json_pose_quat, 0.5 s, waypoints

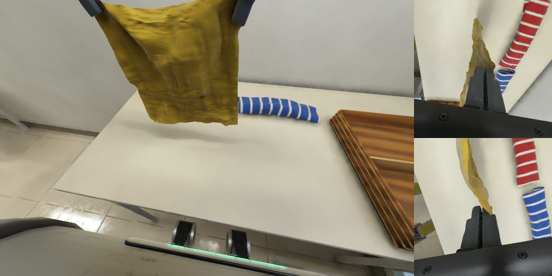R 389 1 357, 15 25 -96, 99 -6 14, 2. L 397 244 359, 13 -26 -96, 99 0 13, 2. Base. Head 9 51. Camera 115 11 400, 62 9 -78, 15 -99 0
{"right": {"position": [0.389, 0.001, 0.357], "rotation": [0.041, -0.715, -0.684, -0.142], "gripper": 0.002}, "left": {"position": [0.397, 0.244, 0.359], "rotation": [0.140, 0.704, 0.694, -0.046], "gripper": 0.002}, "base": [0.000, 0.000, 0.000], "head": [0.150, 0.898]}

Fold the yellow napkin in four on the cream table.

{"right": {"position": [0.354, 0.003, 0.330], "rotation": [0.041, -0.715, -0.683, -0.142], "gripper": 0.000}, "left": {"position": [0.359, 0.247, 0.339], "gripper": 0.000}, "head": [0.149, 0.896]}
